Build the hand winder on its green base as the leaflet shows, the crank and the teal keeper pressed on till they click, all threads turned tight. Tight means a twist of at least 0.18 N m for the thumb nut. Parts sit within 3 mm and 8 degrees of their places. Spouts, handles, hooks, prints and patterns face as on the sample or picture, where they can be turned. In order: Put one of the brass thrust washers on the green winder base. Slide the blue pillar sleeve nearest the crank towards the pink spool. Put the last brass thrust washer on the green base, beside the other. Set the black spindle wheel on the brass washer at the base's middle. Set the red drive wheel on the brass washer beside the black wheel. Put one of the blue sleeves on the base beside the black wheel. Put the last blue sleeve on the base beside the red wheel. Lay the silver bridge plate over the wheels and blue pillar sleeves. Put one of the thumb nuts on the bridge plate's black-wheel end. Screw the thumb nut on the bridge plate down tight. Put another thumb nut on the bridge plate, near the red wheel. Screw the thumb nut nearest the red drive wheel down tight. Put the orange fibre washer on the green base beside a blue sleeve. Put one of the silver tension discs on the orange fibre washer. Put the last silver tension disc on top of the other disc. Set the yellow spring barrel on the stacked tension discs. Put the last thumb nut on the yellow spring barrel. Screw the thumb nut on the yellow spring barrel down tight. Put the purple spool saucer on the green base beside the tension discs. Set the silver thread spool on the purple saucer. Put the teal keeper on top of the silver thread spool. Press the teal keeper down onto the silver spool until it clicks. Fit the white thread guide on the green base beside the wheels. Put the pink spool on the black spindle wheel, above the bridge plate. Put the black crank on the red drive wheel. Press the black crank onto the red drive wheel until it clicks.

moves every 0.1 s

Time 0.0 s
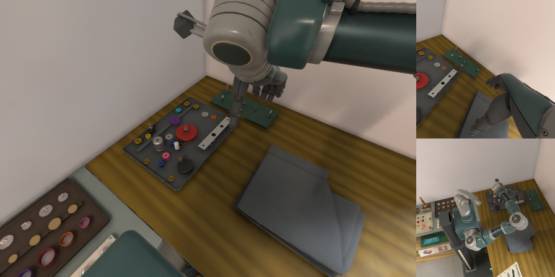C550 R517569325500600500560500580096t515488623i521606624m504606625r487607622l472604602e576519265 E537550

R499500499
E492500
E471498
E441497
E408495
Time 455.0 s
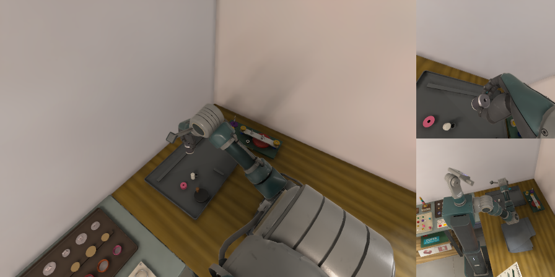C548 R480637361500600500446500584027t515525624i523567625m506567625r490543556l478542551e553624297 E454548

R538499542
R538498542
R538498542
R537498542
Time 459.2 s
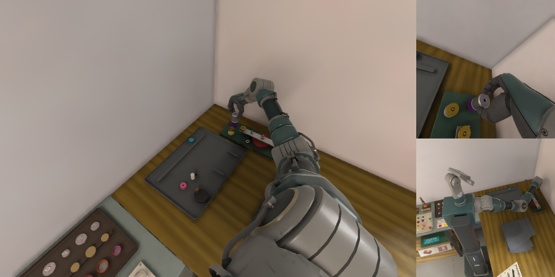C548 R529653418500600497447502585027t515525624i523567625m507567625r490543556l478542551e554604319 E454548

R500514498
R500512498
R500507498
Rt501510498i500495499m499496499
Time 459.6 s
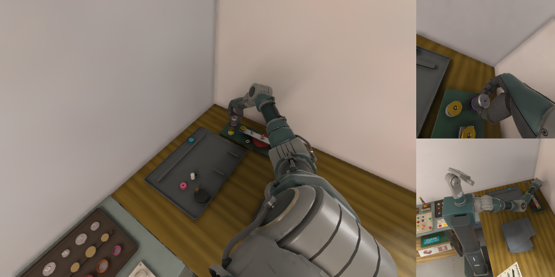C548 R529658418500600497447502584027t515525624i523567625m507567625r490543556l478542551e552605318 E454548

R500499498t500503500i500498500m500499500
Rt500499500i500501500m500501500
Rt500499500i499502500m501502500
Rt500499500i500502500m500502500
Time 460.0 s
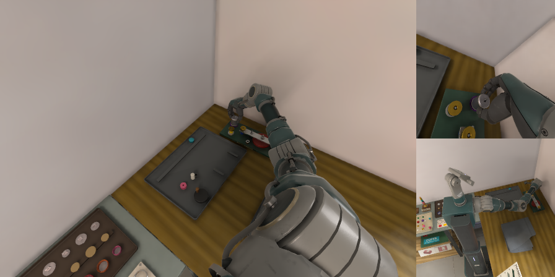C548 R529659418500600497447502584031t515523624i523569625m507569625r490543556l478542551e552605319 E454548

R500498498t500498500i500503500m500503500
Rt500495500i500505500m500505500r500499501l500499501
Rt500496500m500505500r500497503l500500503
Rr500498506l500499504
Rr500499504l501498506
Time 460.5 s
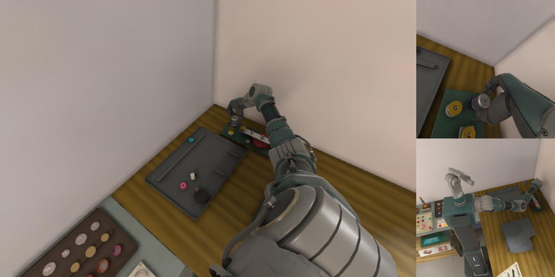C548 R529658418500600497447502585040t515519624i523574625m507574625r490540559l478541554e552605318 E454548

Rr500500503
Rr500500502l500499502
Rr500500502l500500502
Rr500500502
Rr500500502
R500498498r500500502
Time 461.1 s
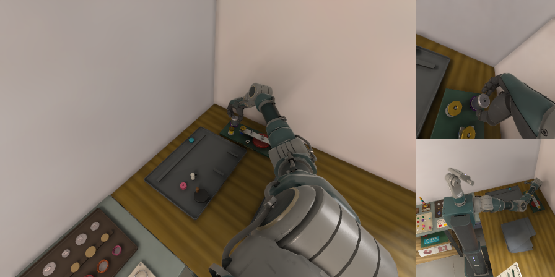C548 R529658418500600497447502585041t515519624i523574625m507574625r490540564l478540559e552605318 E454548

R500492498r500500502l501499501
R499484498t500503500i500497500m500498501
R496472496500502501500i500499500m500500501
R490465492500506501500t500507499i500497500m500497500r500500499l500500499
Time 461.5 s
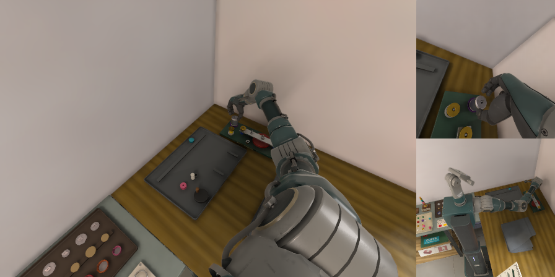C548 R528652418499600497447502585037t515521624i523573625m507573626r490540566l479539560e554604318 E454548

R479469487500512502500t500501500i501500500m500499500r500500501l500501500
R469480482500516502500t500505499i500497499m500496499r500500499l500500499
R463491479500519502500t500500501i500498500m500498500r500500501l501500500e490520489
R462497479500520503500t500503500i500498500r500501500
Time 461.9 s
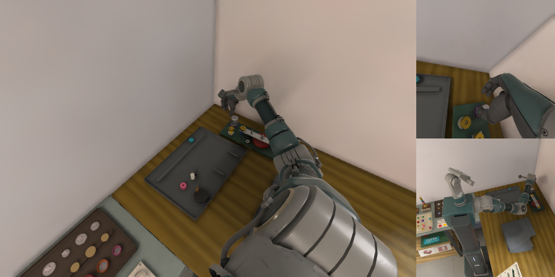C548 R519643413497600498463501593032t515524624i524571625m507571625r490540566l479539559e555609314 E454548

R463500480500520503500t500499500r500500501
R464501480500519502500t500499500
R464501480501519502500
R464500480501520503500
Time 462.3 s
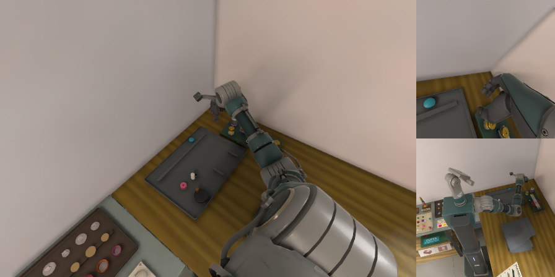C548 R502643404493600501495499600031t515524624i524570625m507570625r490540566l479539559e546617310 E454548

R464501480501520503500
R464503480501519502500
R466505481501518502500
R469507483501517502500
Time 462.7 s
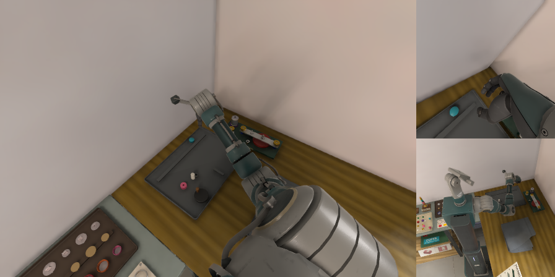C548 R487645397490599505523497597031t515524624i524570625m507570625r490540566l479539559e533624306 E454548

R475510486501514501500
R480511489501510500500
R487514491500507500500
R491516494500505501500
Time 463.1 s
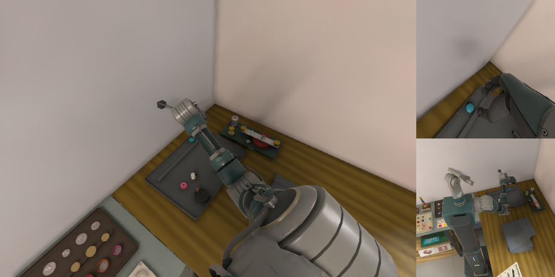C548 R478649392491599508538497592031t515524624i524570625m507570625r490540566l479539559e524627303 E454548

R495521497
R498525498500501500500
R500525498
R501520499
